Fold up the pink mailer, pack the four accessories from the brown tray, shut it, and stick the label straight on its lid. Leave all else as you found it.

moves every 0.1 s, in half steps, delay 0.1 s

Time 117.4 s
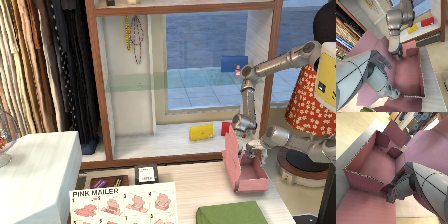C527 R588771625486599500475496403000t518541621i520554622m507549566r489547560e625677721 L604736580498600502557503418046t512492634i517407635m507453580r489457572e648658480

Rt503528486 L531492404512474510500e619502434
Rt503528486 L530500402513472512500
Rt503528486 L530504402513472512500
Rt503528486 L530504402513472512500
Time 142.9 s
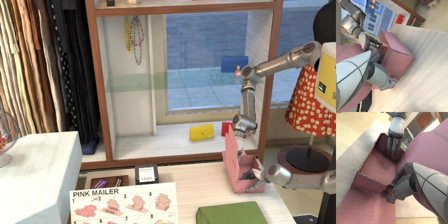C527 R588771625485599499475496403000t518541621i520554622m507549566r489547560e625677721 L593772572447585504503506400019t517458632i525421635m506423635r488425631e665687485

Rt503528486 Lt501483493
Rt503528486 Lt501482493r500502500
Rt503528486 Lt501482493r500501500
Rt503528486 Lt501481493m500505499
Rt503528486 Lt501481493
Rt503528486 Lt501481493i499512498m500506499
Rt503528486 Lt501481492i499512497r500502499
Rt503528486 Lt501481492
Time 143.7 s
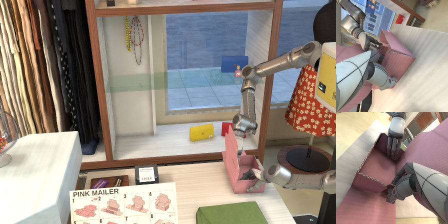C527 R588771625485599499475496403000t518541621i520554622m507549566r489547560e625677721 L594772572447585504503506400018t517458633i525423635m507424635r488427631e665687485

Rt503528486 Lt501481492i498511497
Rt503528486 Lt500481492
Rt503528486 Lt500481492
Rt503528486 Lt500481492
Rt503528486 Lt500481492
Rt503528486 Lt500481492
Rt503528486 Lt500481492
Rt503528486 Lt500481492
Rt503528486 Lt500481492
Rt503528486 Lt500481492r500502500
Rt503528486 Lt500482492
Rt503528486 Lt500488496i500507499m500503499r500501500
Rt503528486 Lt500497499i500502500m500501500
Rt503528486 Lt500501500i500499500m500499500r500499500
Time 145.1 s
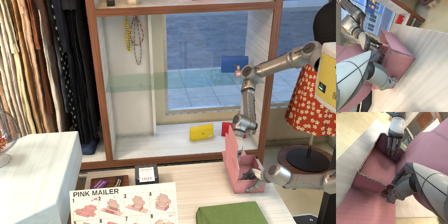C527 R588771625485599499475496403000t518541621i520554622m507549566r489547560e625677721 L594772572447585504502506400018t517459633i525423635m507425635r488428631e665687485

Rt503528486
Rt503528486 Li500499500m500499500r500498500
Rt503528486 Lt500499500m500499500
Rt503528486
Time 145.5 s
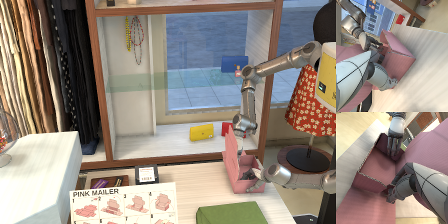C527 R588771625485599499475496403000t518541621i520554622m507549566r489547560e625677721 L594771573447585504503506400023t517461633i525421635m507423635r488426631e665687486

Rt503528486 Lt500499499r500501500
Rt503528486 Lt500498499
Rt503528486 Li499501499
Rt503528486
Rt503528486
Rt503528486
Rt503528486 Lt499505501i501498501m500502500r500502500
Rt503528486 Lt499506501m500505500r500504500
Rt503528486 Lt499504501i500499500m499500500r500499500
Rt503528486 Lt500491498i499506499m500502499
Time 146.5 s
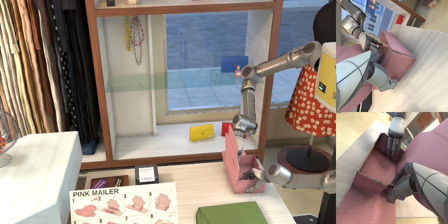C527 R588771625485599499475496403000t518541621i520554622m507549566r489547560e625677721 L594771573447585504502506400028t516465634i525419636m507423636r488427631e665687486

Rt503528486 Lt502481494i499511498m500505498
Rt503528486 Lt502477491i499513497m500507497r500502499
Rt503528486 Lt501482493r500503499
Rt503528486 Lt501482493i499511498m499507498
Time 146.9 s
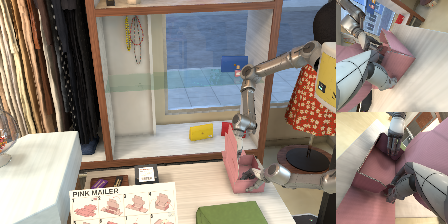C527 R588771625485599499475496403000t518541621i520554622m507549566r489547560e625677721 L593772572447585504503506400019t517459632i524423635m507425635r488426631e665687486

Rt503528486 Lt501483493
Rt503528486 Lt501483493
Rt503528486 Lt501482493i499510498
Rt503528486 Lt501482493
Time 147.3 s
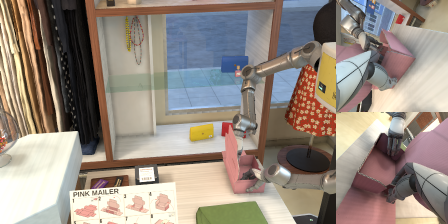C527 R588771625485599499475496403000t518541621i520554622m507549566r489547560e625677721 L594772572447585504502506400017t517458632i524425635m506426634r488428630e665687485

Rt503528486 Lt501481493m500506499
Rt503528486 Lt501481492i499511497
Rt503528486 Lt501481492m500507498
Rt503528486 Lt501481492
Rt503528486 Lt500481493r500501500
Rt503528486 Lt500481493
Rt503528486 Lt500481493
R506516504t503528486 Lt500487496i500507499m500504499
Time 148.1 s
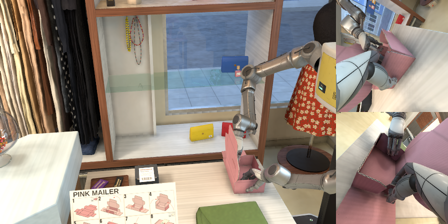C527 R588771625485599499475496403000t518541621i520554622m507549566r489547560e625677721 L594772572447585504502506400016t517458633i524425635m506427635r488428630e665687485

R506510504t503528486 Lt500497499i500502500m500501500
R505504502t503528486 Lt500500499i500499500m500499500r500499500
R506498500t503528486 Lt500500499
R506494500t503528486 Lt500500499i500499500m500499500r500498500
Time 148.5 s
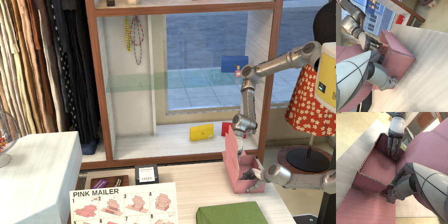C527 R588770625486599500475496403000t518541622i520554622m507549567r489547560e625677721 L593772573447585504502506400020t517461633i524423635m506425635r488428631e665687485

R504494501t503528485 Lr500499500
Rt503528485 Lr500501500
Rt503527486i505477482 Lt500497500r500502500
Rt502522489i504481486 Li500501499
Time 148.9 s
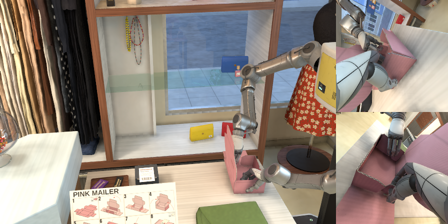C527 R588770625486599499475496403000t518541622i520554622m507549567r489547560e625676722 L593771573447585504503506400023t516463633i524423635m506425635r488427631e665687485

Rt502519491i503483489 Lt501496499m500500499
Rt502519491
Rt502520491 Lt501496499i499501500
R503500501t502520490i503483488 Lt501496499
Rt502523488i504480485 Lt501495499m500501500
Rt503526486i505478482 Lt501495498i500502500
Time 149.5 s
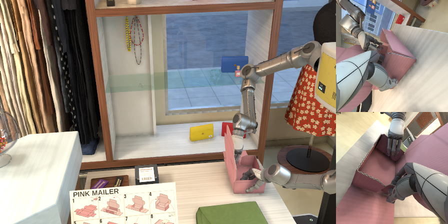C527 R588770626486599499475496403000t518541622i520554623m507549567r489547560e625676722 L593772573447585504503506400022t517462633i524422635m506424634r488428631e665687485

Rt503527485i505476481
Rt503527485 Lt500499500i501500501m500500501r500499500
Rt503527485 Lt501486495i500508498m500504499r500501500
Rt503527485 Lt503472488i499517496m500509498r500503499
Rt503527485 Lt505463481i498522493m500511496r500505499
Rt503527485 Lt504467482r500505499
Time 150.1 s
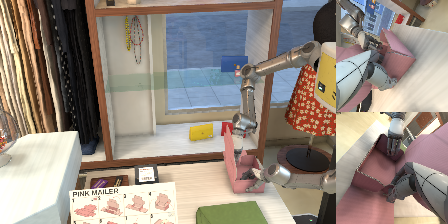C527 R589770626486599499475496403000t518541622i520554622m507549567r489547560e625676722 L593772572447585504503506400016t517459632i524426634m506426635r488428631e665687485

Rt503527485 Lt503469483i498519494m499511496r500505499
Rt503528485 Lt503471485r500506499
Rt503528485 Lt502471485
Rt503527485 Lt502471484i499517494r500506498
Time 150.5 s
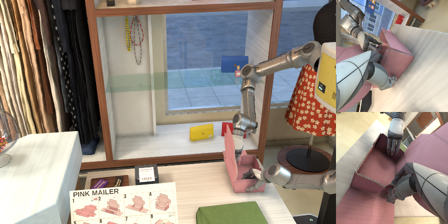C527 R588770626486599500475496403000t518541622i520554623m507549567r489547560e625676722 L594772572447585504502506400009t518455631i524429634m506429634r488430631e665687485

Rt503527485 Lt502470484r500506498
Rt503527485 Lt502470484
Rt503528485 Lt502471484
Rt503528485 Lt502471484
Rt503527485 Lt502471485
Rt503527485 Lt502471485
Rt503527485 Lt502471485
Rt503528485 Lt502471485
Rt503528485 Lt502471485
Rt503528485 L501498502504502505500t501471485
Rt503527485 L501500502505504509500t501471485r500506498
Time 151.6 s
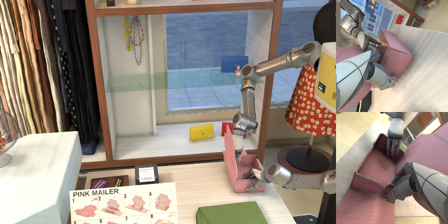C527 R588770626486599500475496403000t518541622i520554623m507549567r489547560e625676722 L594772572447585504502506400009t518454631i525430634m506430634r488430631e665687485

Rt503527485 L503502501508504510500t501472485
Rt503528485 L503502501509504512500t501472485
Rt503528485 L505504502509506512500t501472485m500509496r501507498
Rt503528485 L505506502509506512500t501473486i498517494
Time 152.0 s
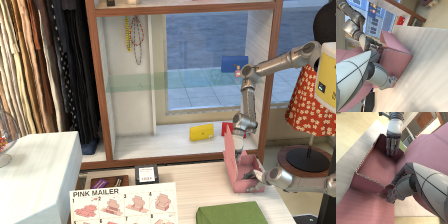C527 R588770626486599500475496403000t518541622i520554622m507549567r489547560e625676722 L594772572442581509498510401008t518454631i525430634m506430634r488430631e671691486

Rt503528485 L503508503509506512500t500473486
Rt503528485 L505508502507504512500t500474486
Rt503528485 L506510504505502513500t500474487r500506498
Rt503528485 L506512504501502515500t500474487
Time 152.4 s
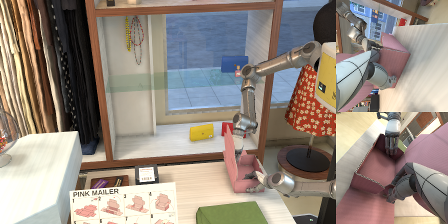C527 R588770626486599500475496403000t518541622i520554622m507549567r489547560e625676722 L594773572436576516493515401006t518453631i525431634m506431634r489431631e677696487

Rt503528485 L506514504500502517500t503471483m500507497r499502499
Rt503528485 L505518502501502521500t503470483
Rt503528485 L505518502501502521500t503470484
R499500498t503528485 Lt503471484i498512495r500503499
